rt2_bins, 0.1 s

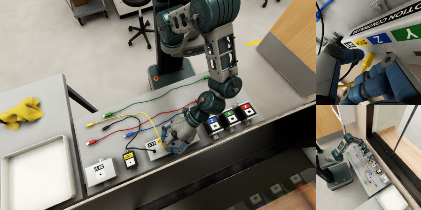R 616 -280 72, 26 -66 -70, 95 30 7, 25, tips 0 -23 158, -17 0 122, 0 20 157, 23 0 94. Base. Camera 692 -316 717, -38 7 -92, 27 96 -4

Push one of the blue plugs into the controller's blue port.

0 125 132 138 130 123 122 218 128 128 128 128 128 128 128 128 128 128 128 128 128 128 128
